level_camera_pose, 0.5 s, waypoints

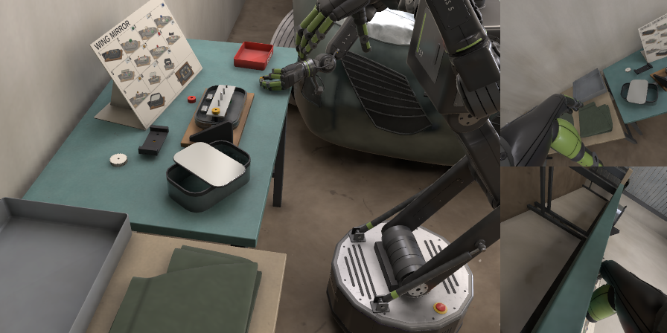R 59 955 1644, -93 17 32, -32 1 -95, 16, tips 14 30 124, 24 61 125, 6 62 125, -10 43 56, -22 42 51. L 154 438 873, 0 100 0, 100 0 9, 96, tips 15 12 123, 21 -106 124, 4 -106 125, -13 -107 122, -28 -104 102. Base. Camera 1791, 1 63 77, 100 -1 0
R515739661407517532468501405016t500500500i500500500m500500500r500500500l500500500 L539609468500600500600500509096t500500500i500500500m500500500r500500500l500500500 B500500500

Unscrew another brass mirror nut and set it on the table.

R515739661407517532468501405023t500496500i500503500m500503500
